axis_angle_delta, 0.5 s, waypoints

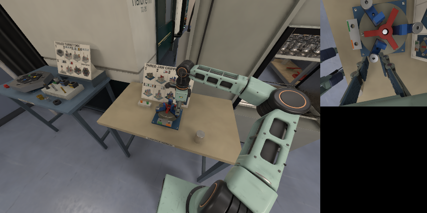R 468 186 143, 0 0 -100, 99 14 0, 32. Base. Head 17 47. Camera -4 159 660, 66 20 -73, 30 -95 0

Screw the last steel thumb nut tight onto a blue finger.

position: 0.0 0.0 0.0; rotation: 0.00 0.00 1.00 67.7
base: 0.0 0.0 0.0
